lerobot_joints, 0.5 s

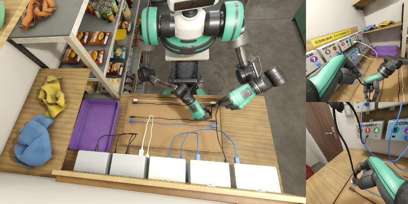R joints 29 13 -43 111 28 -62 57, 447 128 154, -9 69 -72, 98 18 5, 0, tips 15 37 124, 16 58 125, 7 45 63, -10 43 56, -22 41 51. L joints 41 22 4 114 77 -98 1, 453 136 343, -4 -51 -86, -68 64 -35, 0, tips 6 -49 121, 18 -42 122, 6 -45 63, -10 -43 56, -22 -42 51. Torso joints 296. Base. Camera 770 -41 1034, -40 -16 -90, -9 99 -14
{"right_j1.pos": 28.6, "right_j2.pos": 12.6, "right_j3.pos": -42.6, "right_j4.pos": 111.4, "right_j5.pos": 28.4, "right_j6.pos": -61.6, "right_j7.pos": 56.6, "right_grip.pos": 0, "right_thumb_x.pos": 15.0, "right_thumb_y.pos": 36.5, "right_thumb_z.pos": 124.1, "right_index_x.pos": 16.1, "right_index_y.pos": 58.2, "right_index_z.pos": 125.3, "right_middle_x.pos": 6.5, "right_middle_y.pos": 45.0, "right_middle_z.pos": 62.7, "right_ring_x.pos": -9.7, "right_ring_y.pos": 42.8, "right_ring_z.pos": 55.8, "right_little_x.pos": -21.9, "right_little_y.pos": 41.4, "right_little_z.pos": 51.2, "left_j1.pos": 40.6, "left_j2.pos": 22.2, "left_j3.pos": 3.7, "left_j4.pos": 114.1, "left_j5.pos": 77.2, "left_j6.pos": -98.3, "left_j7.pos": 1.3, "left_grip.pos": 0, "left_thumb_x.pos": 5.9, "left_thumb_y.pos": -48.8, "left_thumb_z.pos": 121.0, "left_index_x.pos": 18.3, "left_index_y.pos": -41.8, "left_index_z.pos": 121.9, "left_middle_x.pos": 6.3, "left_middle_y.pos": -45.1, "left_middle_z.pos": 62.8, "left_ring_x.pos": -9.8, "left_ring_y.pos": -42.9, "left_ring_z.pos": 55.7, "left_little_x.pos": -21.8, "left_little_y.pos": -41.9, "left_little_z.pos": 50.8, "t1.pos": 296.0, "forward.pos": 0.0, "left.pos": 0.0, "turn_left.pos": 0.0}

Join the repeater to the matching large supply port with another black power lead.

{"right_j1.pos": 28.5, "right_j2.pos": 12.6, "right_j3.pos": -42.6, "right_j4.pos": 111.4, "right_j5.pos": 28.5, "right_j6.pos": -61.6, "right_j7.pos": 56.5, "right_grip.pos": 0, "right_thumb_x.pos": 16.1, "right_thumb_y.pos": 48.6, "right_thumb_z.pos": 120.1, "right_index_x.pos": 18.0, "right_index_y.pos": 46.2, "right_index_z.pos": 121.0, "right_middle_x.pos": 6.5, "right_middle_y.pos": 45.1, "right_middle_z.pos": 63.2, "right_ring_x.pos": -9.8, "right_ring_y.pos": 43.2, "right_ring_z.pos": 55.6, "right_little_x.pos": -21.3, "right_little_y.pos": 40.5, "right_little_z.pos": 51.8, "left_j1.pos": 36.2, "left_j2.pos": 27.3, "left_j3.pos": 6.9, "left_j4.pos": 107.2, "left_j5.pos": 82.8, "left_j6.pos": -96.6, "left_j7.pos": -9.4, "left_grip.pos": 0, "left_thumb_x.pos": 15.9, "left_thumb_y.pos": -54.8, "left_thumb_z.pos": 119.9, "left_index_x.pos": 18.2, "left_index_y.pos": -40.3, "left_index_z.pos": 120.8, "left_middle_x.pos": 6.3, "left_middle_y.pos": -44.3, "left_middle_z.pos": 63.2, "left_ring_x.pos": -10.2, "left_ring_y.pos": -42.6, "left_ring_z.pos": 55.9, "left_little_x.pos": -21.3, "left_little_y.pos": -41.3, "left_little_z.pos": 51.3, "t1.pos": 296.2, "forward.pos": -0.3, "left.pos": -0.1, "turn_left.pos": 0.0}
